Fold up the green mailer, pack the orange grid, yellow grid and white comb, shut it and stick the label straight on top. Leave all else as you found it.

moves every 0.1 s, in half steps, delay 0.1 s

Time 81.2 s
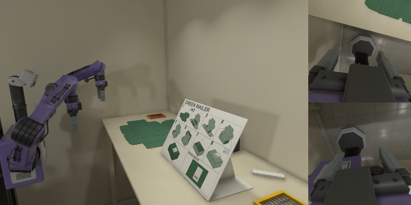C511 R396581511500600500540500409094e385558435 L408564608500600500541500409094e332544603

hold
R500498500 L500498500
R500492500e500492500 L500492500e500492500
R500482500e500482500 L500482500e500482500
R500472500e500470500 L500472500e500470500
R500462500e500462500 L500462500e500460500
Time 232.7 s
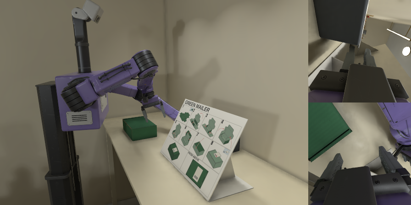C511 R500585548525597500597475500094e491503469 L563597506541511410504401490026e478556602

L502500498
L500500500500498500495
hold
L500500500500500500495
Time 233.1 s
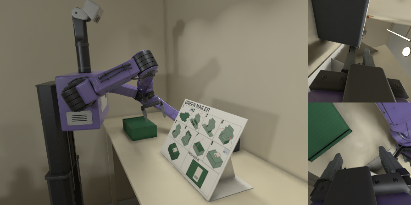C511 R500585548524597500597476500094e491503469 L563597505542511410504401490021e479556600

hold
L500500500500500500495
hold
L500500500500500500497
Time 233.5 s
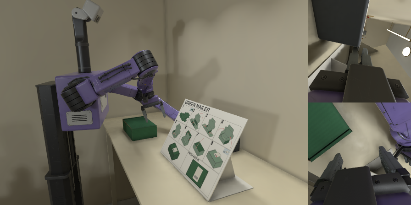C511 R500585548524597500597476500094e491503469 L563597505542511410504401490012e479556600

hold
L500500500500500500497
hold
hold
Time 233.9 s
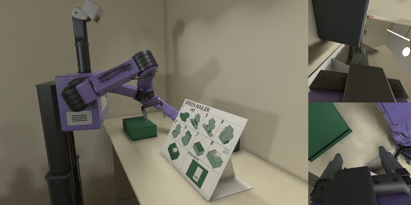C511 R500585548524597500597476500094e491503469 L563597505542511410504401490000e479556600

hold
hold
hold
hold
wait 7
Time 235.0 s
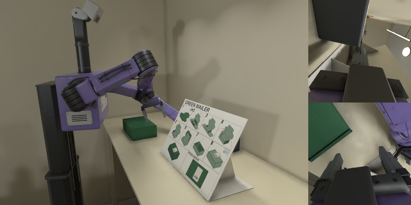C511 R500585548525597500597475500094e491503469 L563597505542511410504401490000e479556600

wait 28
L500494500497500507500
L502486500492500520500
L502476502486500531500
L505468503483500538500
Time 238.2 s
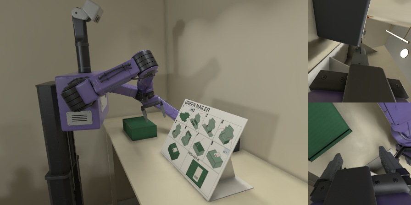C511 R500585548524597500597476500094e491503469 L563596505541511410511401493000e479555601

L507462505482500540500
L507456507481500538500
L507446513481500536500
L506430519484500534500
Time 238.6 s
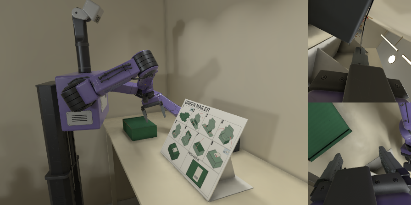C511 R500585548524597500597476500094e491503469 L564589506539510408533406504000e481550601

L496424533485500529500
L482430551489500525500
L462446573490500520500
L447460590493500516500
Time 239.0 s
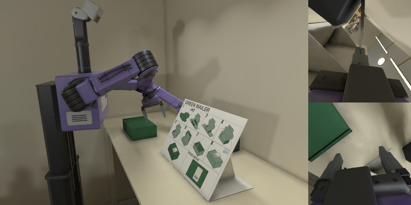C511 R500585548524597500597476500094e491503469 L563578512538509408549413511000e480542607

L436472600493502514500
L431478604494502511500
L429480604494502511500
L429482602494502511500
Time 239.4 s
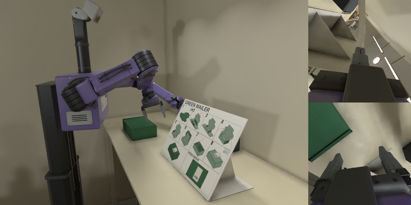C511 R500585548524597500597476500094e491503469 L553572529537509408556418515000e471535623

L441484583496502509500
L464490552
hold
hold
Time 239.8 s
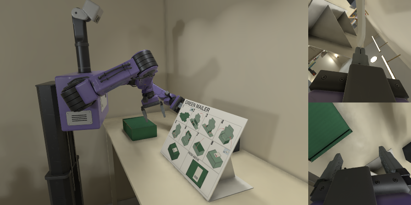C511 R500585548525597500597475500094e491503469 L544570542537508407560422517000e460531635

hold
hold
hold
hold
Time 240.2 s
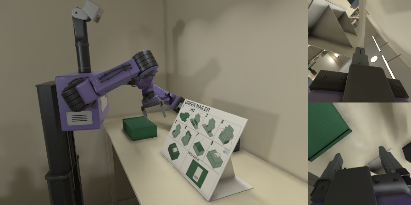C511 R500585548524597500597476500094e491503469 L544570542536509407560422516000e459531635

B497500504
B489500516
B477499533
L491494504 B466498550
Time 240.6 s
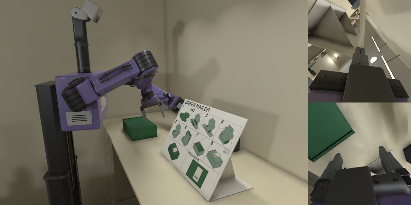C511 R497585550524597501597476502094e490503470 L541571545538509408560422518000e456531636

R487494505 B458498561
R489496504 L487494505 B453497567
L496498499 B452497569
B454497566
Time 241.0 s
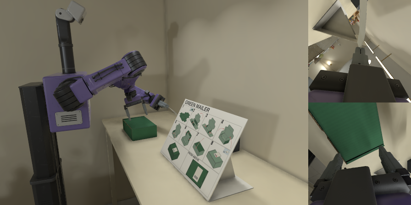C511 R469585564524597505595475520094e479503483 L513570568555508417555421528000e418531640

B459497557
B467498546
B478499529
R506502499 L508504498 B490499512
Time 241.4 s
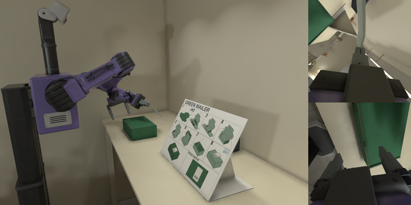C511 R444584571523597509590475535094e466503494 L487569582568508427549421537000e378531638

R512502498 L514506497
L514506497
hold
hold
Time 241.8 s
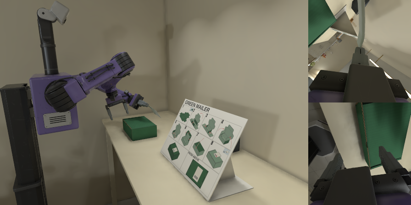C511 R444585571523597509590476536094e465503494 L487571582568509427550422537000e373531637

R492498500
hold
hold
hold
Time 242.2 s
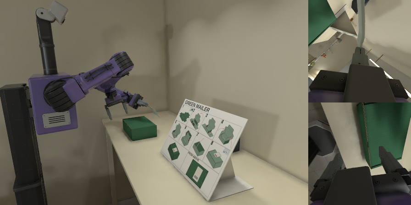C511 R443585571523597509590475536094e465503494 L486570582568508427549421537000e373531637

hold
hold
R511484502505500487487 L480498500498508498500 B500500500
R525468505511500473474 L465498501498516498500
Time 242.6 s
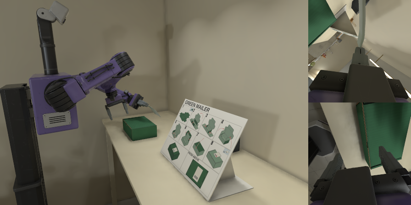C511 R443585571523597509590475536091e465503495 L486570582568508427549421537000e373531637

R536456507515500462500 L453498501495524497500
R538452509516500458488e471454498 L449496500495526497500
R538452509516500458500e469456500 L447498500495526497500
R538452509516500458487e467458500 L447498502495526497500
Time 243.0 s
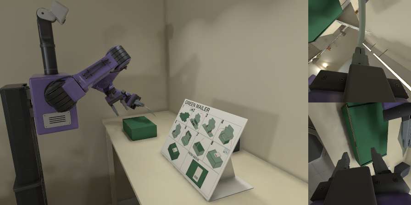C511 R449578572543589517583454533056e461496494 L478570582558505419553422533000e371531637

R538450509516502458500e466458503 L449498502495526497500
R538450507516502458487e464462503 L447498502495528497500
R538448507516500458500e464464503 L447498502495528497500
R534450505516500460500e464468505 L449498502495526497500
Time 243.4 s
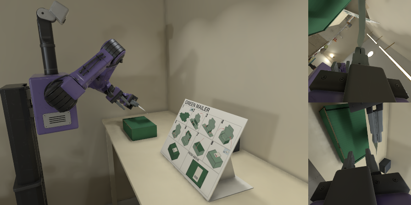C511 R456569574563574525569433527030e455489494 L469569583545502411556421526000e369531638

R523464504511500471500 L466498503
R513480502 L482498502498510498500
L494500499
R502498500502500498500
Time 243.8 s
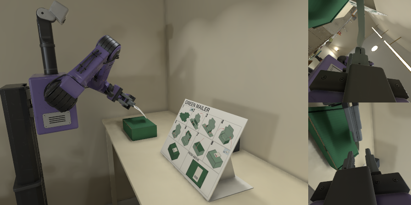C511 R459564574573562529558421523030e451485495 L464569583537500407557421523000e369531638

hold
hold
hold
R500500500
hold
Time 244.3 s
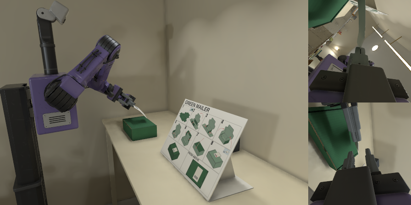C511 R460564574574561529557421522030e451485495 L464569583536500407557421522000e369531638

R502502500 L502500500
R502502500
hold
hold
R511508504
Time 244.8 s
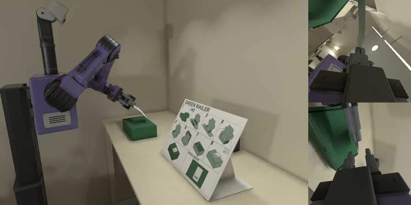C511 R460564574574561529557421522030e451485495 L464569583536500407557421522000e369531638

R522518508
R531526512
R533528512 L502500500
R533528512
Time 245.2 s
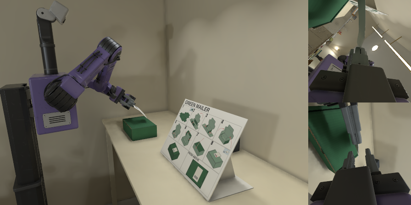C511 R464567576574561529557421522030e452487496 L464569583536500407557421522000e369531638

R531524510e518526507
R522518508e513520504
R513508504500500500500
hold
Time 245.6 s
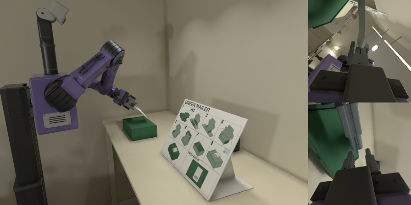C511 R468571578574561529557421522030e454490497 L464569583536500407557421522000e369531638

R500500500500500500495
hold
R500500500500500500495
R500500500
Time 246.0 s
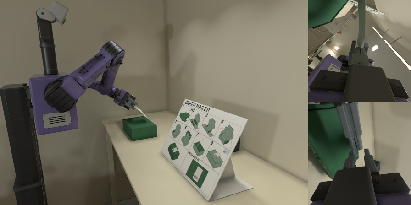C511 R468571578574561529557421522020e454491497 L464569583536500407557421522000e369531638

R500500500500500500495
hold
R500498500500500500495
hold
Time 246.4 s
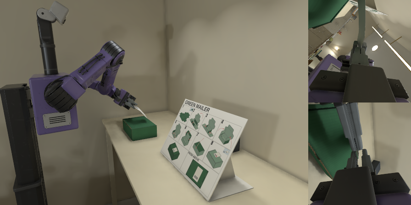C511 R468571578574561529557421522010e454491497 L464569583536500407557421522000e369531638

R500500500500500500497
R500500498
R500500498500500500497 L500500500500500500518
hold
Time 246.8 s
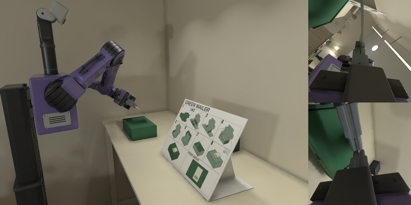C511 R468571578573561529557421522000e454491497 L464569583536500407557421522003e369532638

L500500500
R500500500
L498500502
L492500520
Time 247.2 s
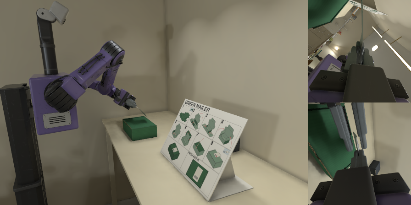C511 R468571578574561529557421522000e454491497 L464569583536500407557421522018e369532638

L484500540
L478498555
L476498556
L484498540
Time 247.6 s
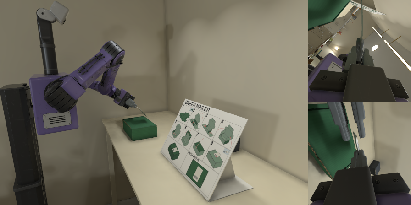C511 R468571578573561529557421522000e454491497 L461569589536500407557421522018e367531638

L492500520
hold
hold
hold
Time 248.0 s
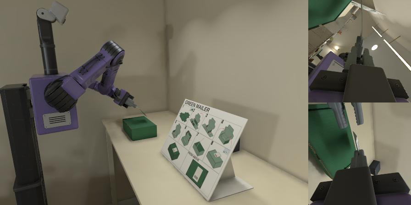C511 R468571578573561529557421522000e454491497 L460569593536500407557421522018e365531639

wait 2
L505506503505494513509
L509514506510490529517
L510518508514486538500
L510522510515486542509
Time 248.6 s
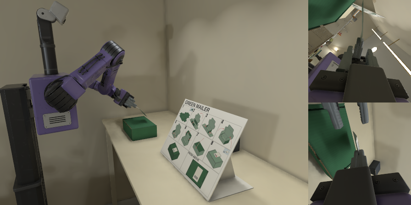C511 R469571578573561529557421522000e454491497 L461570594538504408562424522035e365530639

L510522510515486542500
L510522510515486542509
L510520510516486542500
L508520511516486542509
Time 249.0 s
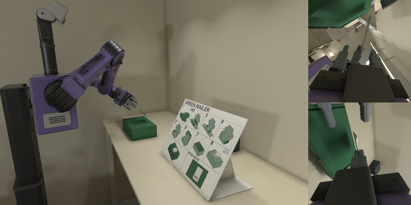C511 R468571578574561529557421522000e454491497 L462574595542522412577440522053e364525639

L508520511516486542500
L508522511515486542509
L508522511515486542500
L508522511515486542509
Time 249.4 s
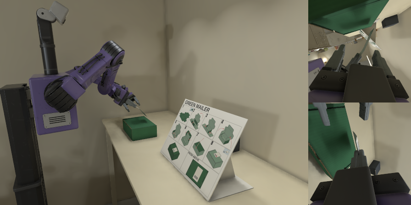C511 R468571578574561529557421522000e454491497 L464577597542540418588458524071e366519637

L506522511516486542500
L506522511516486542509
L504524511516486542500
L504530511515486542505
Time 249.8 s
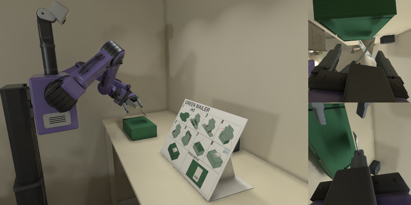C511 R468571578574561529557421522000e454491497 L465581599536556425593479529089e371511634

L504550509513488536500e547486478
R500504500 L504568507510490529500
R498524502 L501572504507494517500
R497542507 L500558502
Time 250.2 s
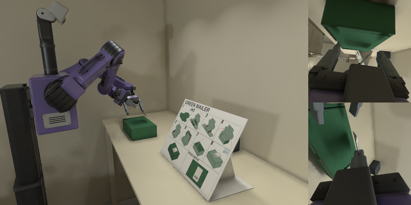C511 R468571578574561529557421522000e454491497 L466589601528568433594497535094e379508631

R502546508 L500534502
R505536507e505524517
R498530500e505520513
R491530496 L498510500
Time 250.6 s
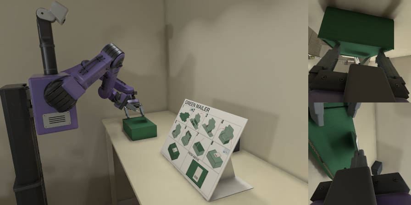C511 R468578579574561529557421522000e454494501 L466595601527570434593498536094e382510630

R480534494 L498510500499500504500
R478536494
R480538494
R485540495
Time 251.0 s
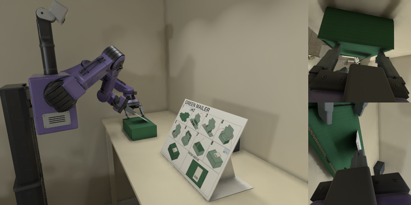C511 R466583578574561529557421522000e453496503 L466595601527570434593498536094e382510630

R489542496e499522516
R491540498e509532513
R496528499e513528505
R498516500
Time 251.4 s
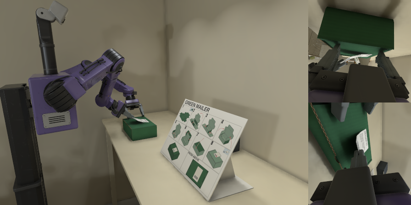C511 R463590577574561529557421522000e453500506 L466595601527570434593498536094e382510630

hold
hold
hold
hold
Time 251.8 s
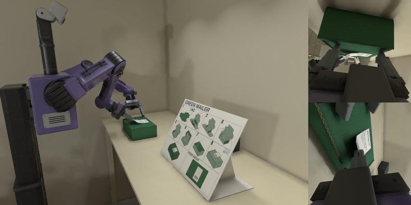C511 R463592576574561529557421522000e454502506 L466595601527570434593498536094e382510630

hold
hold
R503500504
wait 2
R503502504500500500516
hold
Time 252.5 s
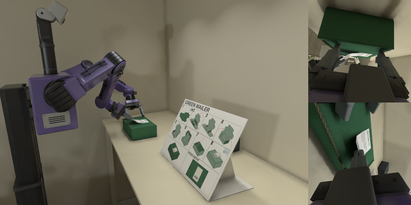C511 R463591577574561529557421522000e454502506 L466595601527570434593498536094e382510630

R502502502
hold
R498500500
R482494493
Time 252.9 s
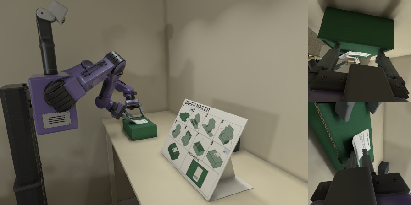C511 R463592577574561529557421522016e454502506 L466595601527570434593498536094e382510630

R465484487e497490496
R467462488498500502500e503482485
R487444498497500505500e513478473
R524456518493500516500e531492463
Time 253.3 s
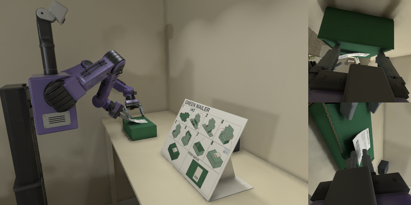C511 R458589575573562529557421522016e454500506 L466595601527570434593498536094e382510630

R554484536489500529500e547520462
R575508546485500538500e555546469
R582518551484500540490e550558476
R582522551486500542500e540564488
